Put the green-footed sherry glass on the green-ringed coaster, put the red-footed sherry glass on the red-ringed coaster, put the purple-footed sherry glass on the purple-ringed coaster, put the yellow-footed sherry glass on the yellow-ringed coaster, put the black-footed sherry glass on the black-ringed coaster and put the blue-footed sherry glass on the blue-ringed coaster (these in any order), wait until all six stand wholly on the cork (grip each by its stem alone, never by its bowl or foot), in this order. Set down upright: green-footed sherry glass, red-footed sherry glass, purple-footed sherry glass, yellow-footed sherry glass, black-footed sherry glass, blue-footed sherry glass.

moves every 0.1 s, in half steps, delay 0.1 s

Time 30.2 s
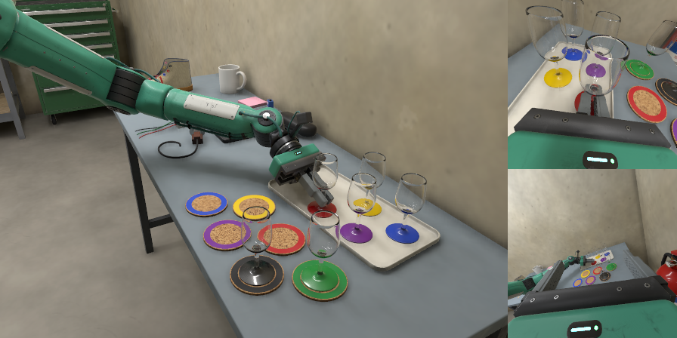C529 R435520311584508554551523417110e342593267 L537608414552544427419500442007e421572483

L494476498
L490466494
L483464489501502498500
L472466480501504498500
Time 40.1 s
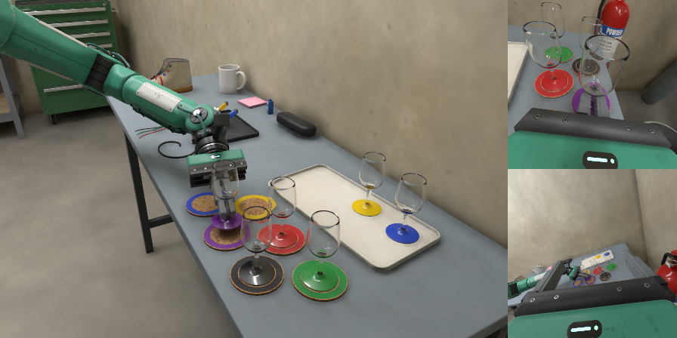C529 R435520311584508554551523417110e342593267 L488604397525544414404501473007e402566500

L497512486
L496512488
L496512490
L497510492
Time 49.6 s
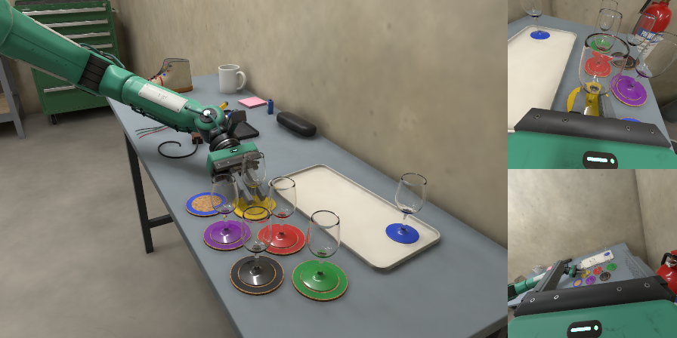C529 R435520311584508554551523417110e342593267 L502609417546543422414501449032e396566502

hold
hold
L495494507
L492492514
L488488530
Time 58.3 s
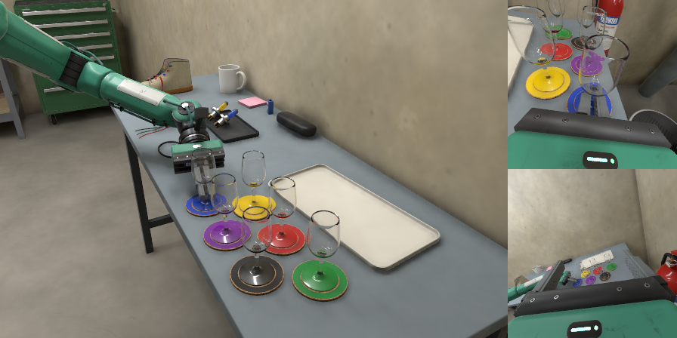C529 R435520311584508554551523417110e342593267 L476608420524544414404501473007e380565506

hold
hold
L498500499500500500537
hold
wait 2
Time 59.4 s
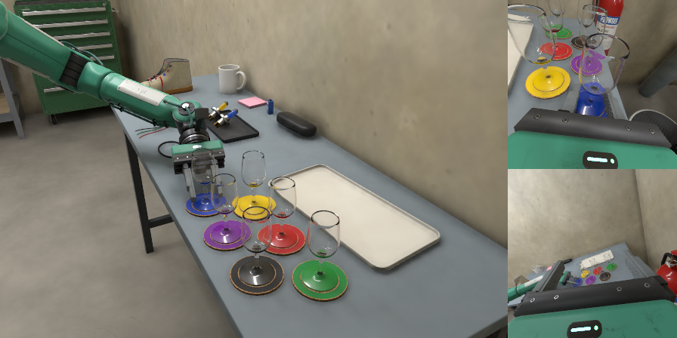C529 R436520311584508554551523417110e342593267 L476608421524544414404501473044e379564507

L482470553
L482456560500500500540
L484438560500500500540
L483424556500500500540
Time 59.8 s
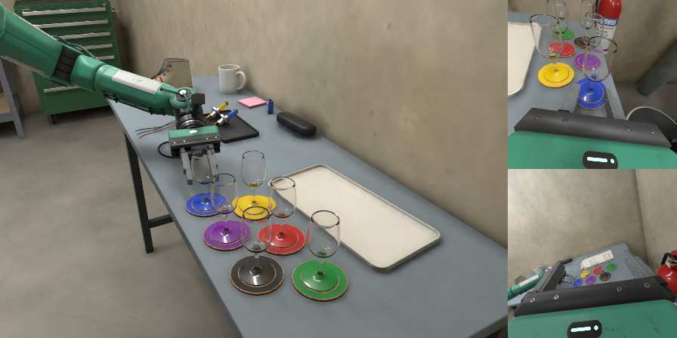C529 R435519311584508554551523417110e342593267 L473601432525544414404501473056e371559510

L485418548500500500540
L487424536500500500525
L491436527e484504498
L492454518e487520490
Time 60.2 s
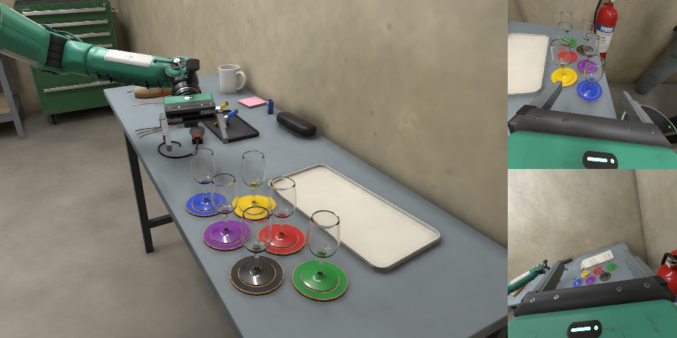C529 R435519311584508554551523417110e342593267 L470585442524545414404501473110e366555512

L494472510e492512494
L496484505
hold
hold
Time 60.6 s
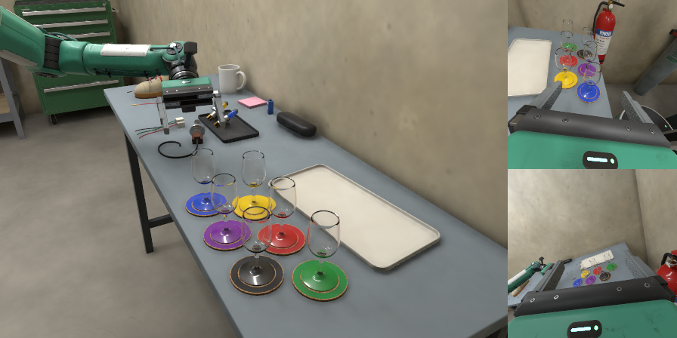C529 R435520311584508554551523417110e342593267 L469579444525545414404501473110e364557512

hold
hold
hold
hold
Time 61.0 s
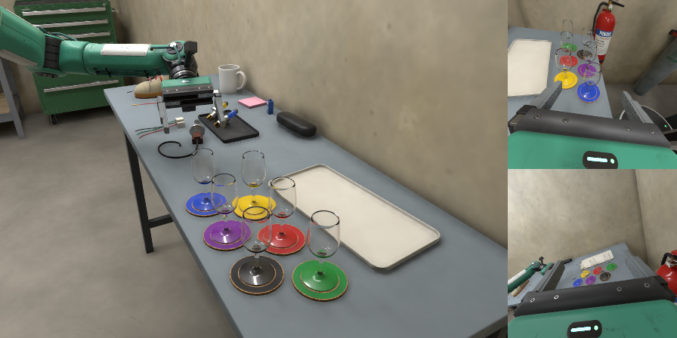C529 R435520311584508554551523417110e342593267 L469580444524545414404501473110e364557512

hold
hold
hold
hold
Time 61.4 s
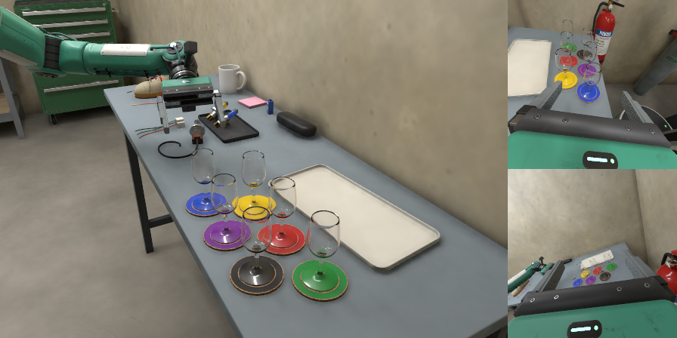C529 R435520311584508554551523417110e342593267 L469580444524545414404501473110e365557512

hold
hold
hold
hold
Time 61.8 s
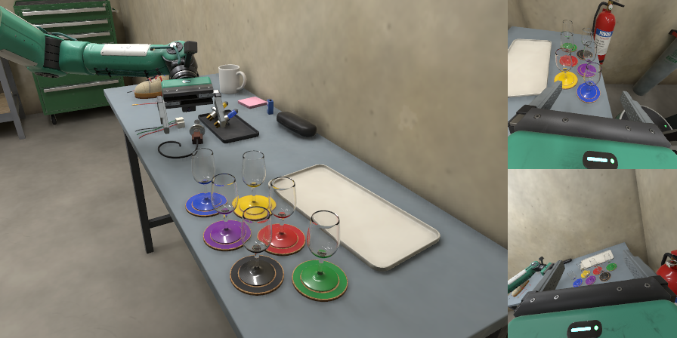C529 R435520311584508554551523417110e342593267 L469580444524545414404501473110e365557512

hold
hold
hold
hold
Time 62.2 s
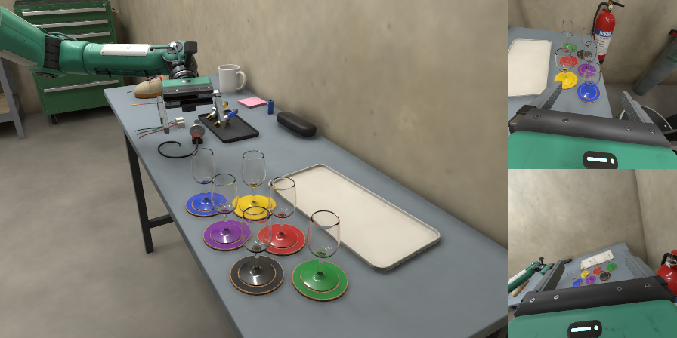C529 R435520311584508554551523417110e342593267 L469580444524545414404501473110e365557512

done
